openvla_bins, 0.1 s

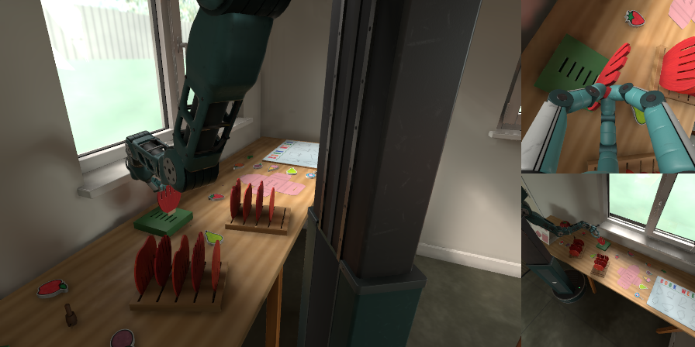R -329 36 975, 21 52 83, 93 15 -33, 0, tips 0 -11 153, 6 4 150, -5 3 150. Base. Camera 1353, 1 -92 -38

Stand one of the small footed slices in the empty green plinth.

128 129 128 128 127 126 11 128 128 128 128 128 128 128 128 128 128 128 128
